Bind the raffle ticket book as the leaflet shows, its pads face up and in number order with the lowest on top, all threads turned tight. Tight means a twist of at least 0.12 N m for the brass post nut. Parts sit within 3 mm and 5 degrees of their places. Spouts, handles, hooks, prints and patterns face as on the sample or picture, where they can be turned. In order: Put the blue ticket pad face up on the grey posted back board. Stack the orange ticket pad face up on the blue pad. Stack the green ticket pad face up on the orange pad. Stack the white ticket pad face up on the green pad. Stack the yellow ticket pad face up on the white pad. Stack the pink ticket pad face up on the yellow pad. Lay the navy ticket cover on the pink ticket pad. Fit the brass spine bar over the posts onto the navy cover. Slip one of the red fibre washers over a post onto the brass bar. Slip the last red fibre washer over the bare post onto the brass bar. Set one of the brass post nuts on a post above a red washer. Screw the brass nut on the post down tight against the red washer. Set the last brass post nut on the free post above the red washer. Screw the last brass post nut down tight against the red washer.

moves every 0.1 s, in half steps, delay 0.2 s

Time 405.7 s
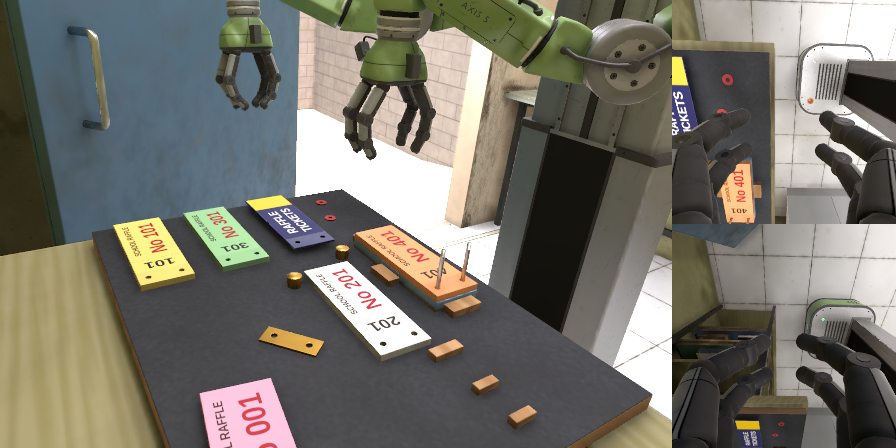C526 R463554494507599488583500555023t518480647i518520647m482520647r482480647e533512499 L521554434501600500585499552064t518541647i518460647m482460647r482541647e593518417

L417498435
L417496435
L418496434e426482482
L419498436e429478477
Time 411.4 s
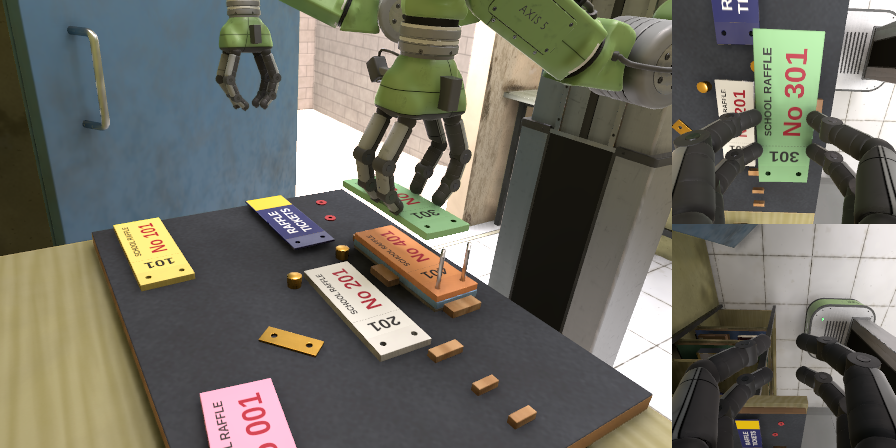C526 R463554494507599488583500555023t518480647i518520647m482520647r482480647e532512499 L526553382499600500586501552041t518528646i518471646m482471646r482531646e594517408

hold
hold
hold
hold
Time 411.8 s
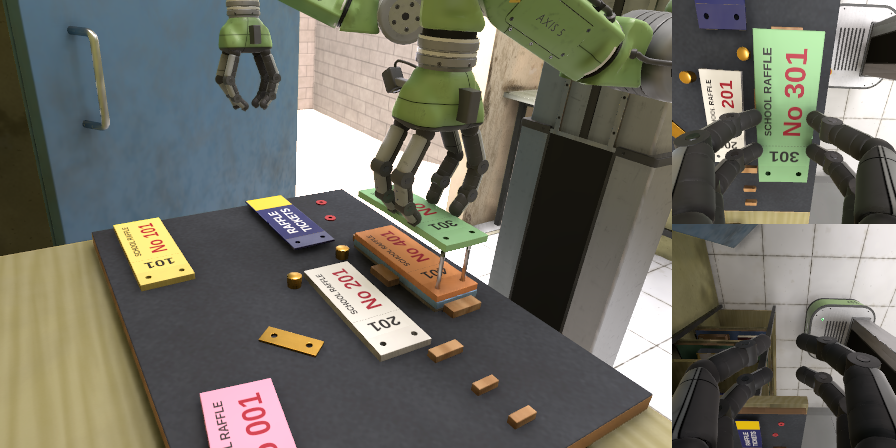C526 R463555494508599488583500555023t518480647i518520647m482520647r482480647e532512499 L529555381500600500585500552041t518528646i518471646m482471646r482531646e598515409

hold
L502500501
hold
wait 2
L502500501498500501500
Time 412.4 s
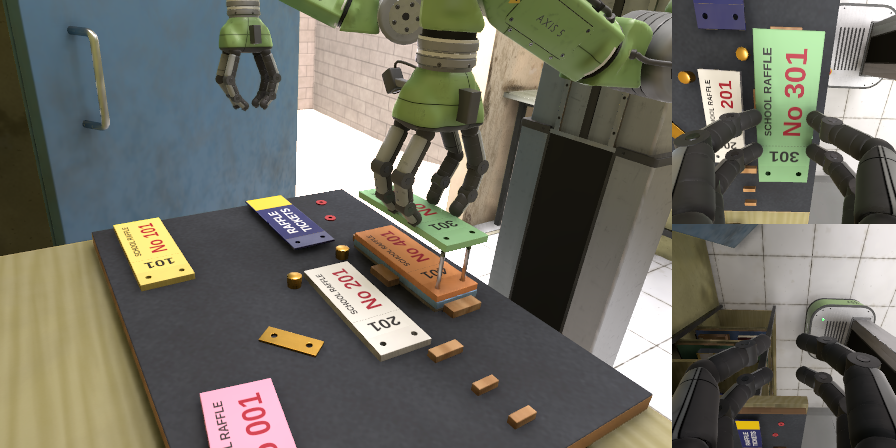C526 R463554494507599488583500555023t518480647i518520647m482520647r482480647e532512499 L529555382500600500586500552041t518528646i518471646m482471646r482531646e598515409

L502504501498500499500
L502508499498500499500
L502512499
L502520501
L502528501
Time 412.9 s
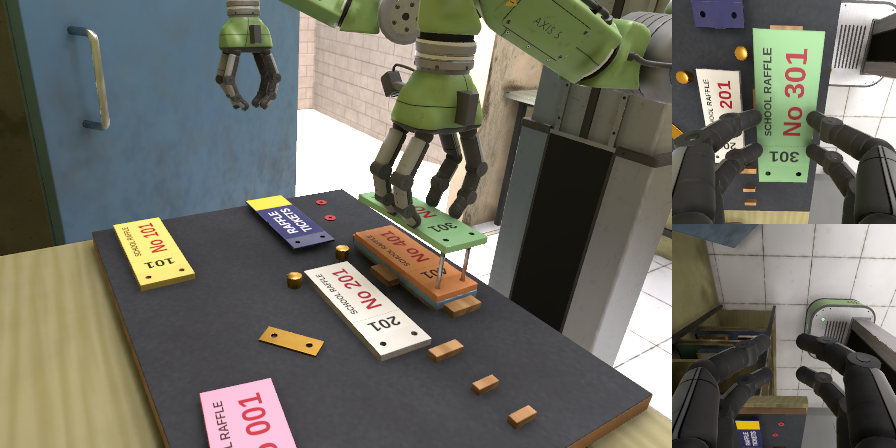C526 R463554494507599488583500555023t518480647i518520647m482520647r482480647e532512499 L529556382501600499585500552041t518528646i518471646m482471646r482531646e598515409

L502536499
L502544499
L502540499
L502526499
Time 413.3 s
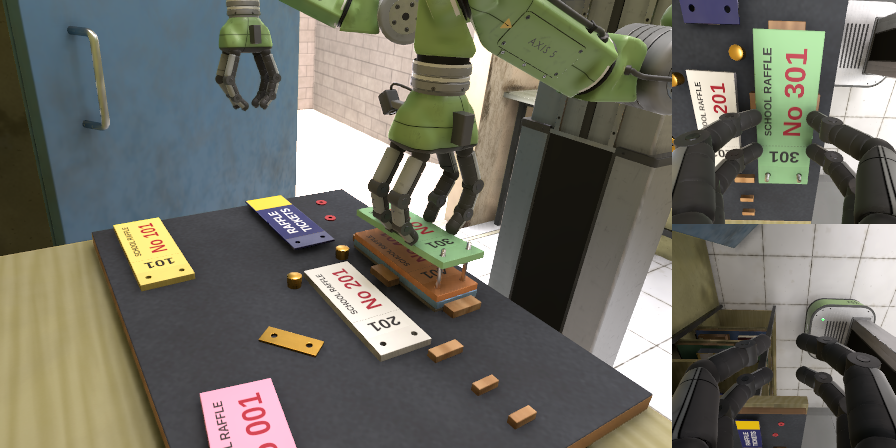C526 R463554494507599488583500555023t518480647i518520647m482520647r482480647e532512499 L529562382501600498586500552041t518528646i518471646m482471646r482531646e598519409

L502512501
hold
hold
hold
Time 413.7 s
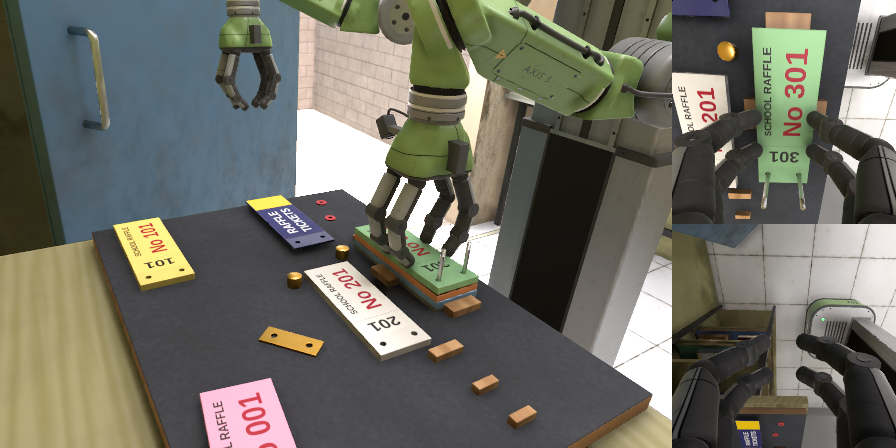C526 R463554494507599488583500555023t518480647i518520647m482520647r482480647e532512499 L529568382501600499586500552041t518528646i518471646m482471646r482531646e599522409

Lt500490497i500517495m500517495r500481495
Lt500497499i500507498m500507498r500491498
Lt500506500i500496500m500496500r500502500
Lt500509501i500492501m500492501r500506501
Lt500510501i500490501m500490501r500507500
Li500491501m500493501r500508501
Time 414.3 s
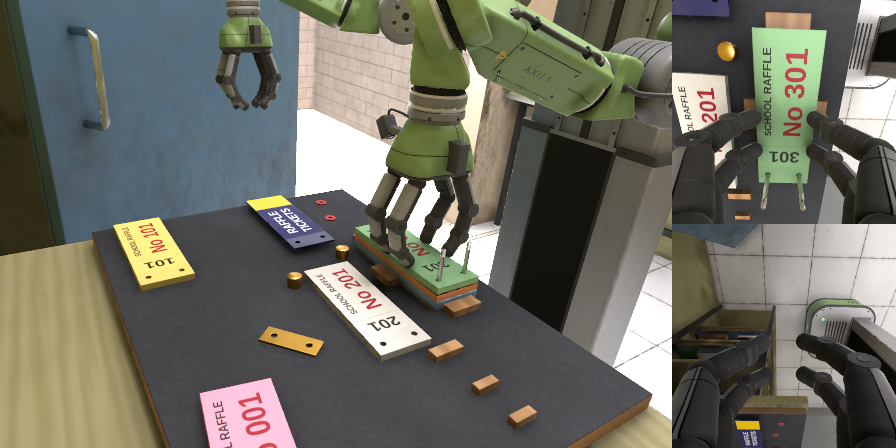C526 R463554494507599488583500555023t518480647i518520647m482520647r482480647e532512499 L529568382501600499585500552041t518529646i518471646m482471646r482531646e599523409

L504500499t500502500i500497500m500498500r500505500
Lr500501500
L502496499t500502500i500498500m500497500r500502500
L502490499
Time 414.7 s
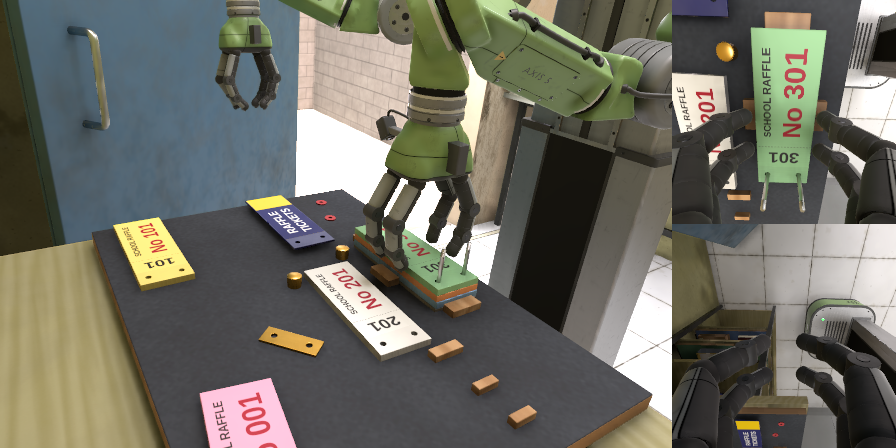C526 R463554494507599488583500555023t518480647i518520647m482520647r482480647e532512499 L529569382501600498586500552060t518538647i518462647m482462647r482538647e599523409

L502478501
L502464501502500501500
L502454499
L502450499
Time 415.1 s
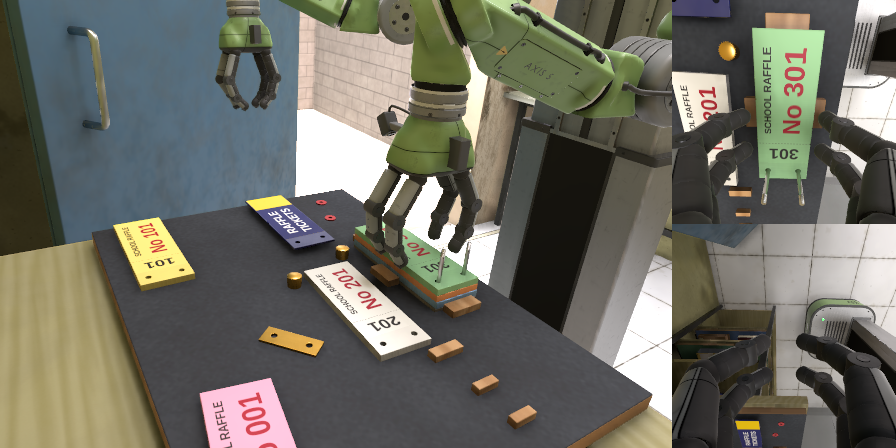C526 R463554494507599488583500555023t518480647i518520647m482520647r482480647e532512499 L529566382501600498586500552063t518540647i518460647m482460647r482540647e599522409

L502458499
L502472499502500499500
L502484499
hold
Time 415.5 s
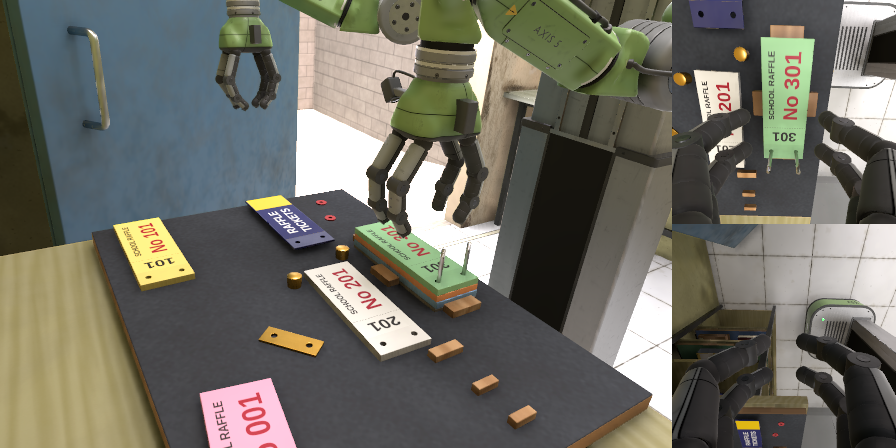C526 R463554494507599488583500555023t518480647i518520647m482520647r482480647e532512499 L529557382500600500586500552064t518540647i518460647m482460647r482540647e598517409

hold
hold
L498494492
L491492482
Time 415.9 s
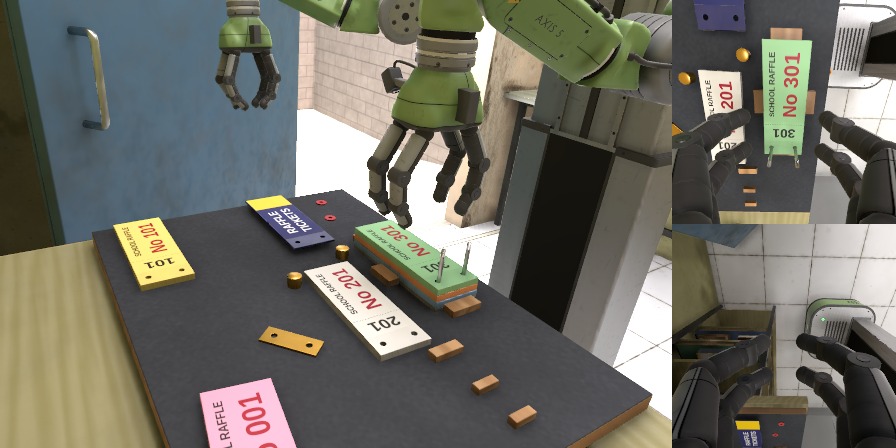C526 R463554494507599488583500555023t518480647i518520647m482520647r482480647e532512499 L529555382500600500586500552064t518540647i518460647m482460647r482540647e597515409

L477494463500502500500
L463498444500504500500
L450506427499504502500e441492461
L446518422499504502500e440496457
